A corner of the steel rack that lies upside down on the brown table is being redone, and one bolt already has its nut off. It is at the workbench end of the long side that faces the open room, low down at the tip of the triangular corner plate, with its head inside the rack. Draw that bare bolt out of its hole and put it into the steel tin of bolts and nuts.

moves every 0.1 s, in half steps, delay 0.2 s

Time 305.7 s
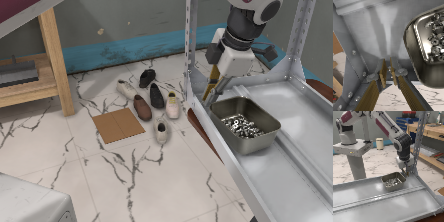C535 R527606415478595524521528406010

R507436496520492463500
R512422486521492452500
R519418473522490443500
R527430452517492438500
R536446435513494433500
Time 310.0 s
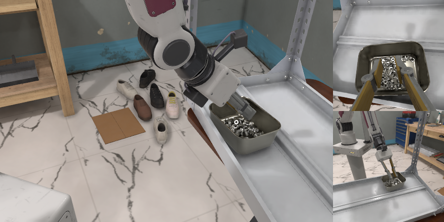C535 R540593388560570538554500416026

R436398461505496496540
R446420466503496497500
R461442476503498497500
R477468486
hold
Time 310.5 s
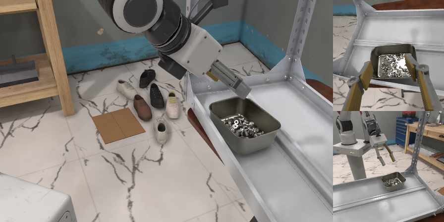C535 R529573381561567542556502417066

hold
hold
hold
hold
hold
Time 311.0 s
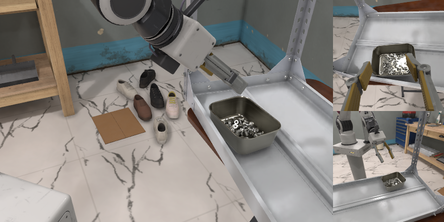C535 R527570379561566543556502417070

hold
hold
hold
hold
hold
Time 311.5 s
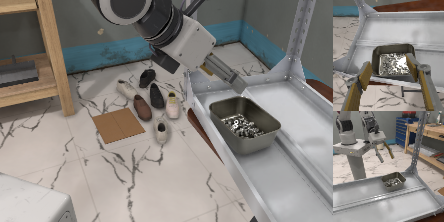C535 R527570379561566543556502417070

done
